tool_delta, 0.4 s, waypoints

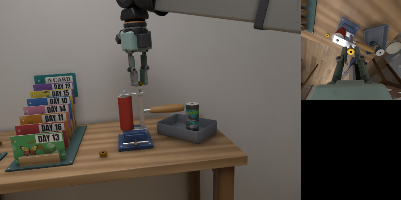R -38 108 696, 0 100 0, 80 0 60, 20. Camera 299, -1 24 97, 100 6 0

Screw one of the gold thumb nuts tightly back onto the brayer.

R499499502500500498480
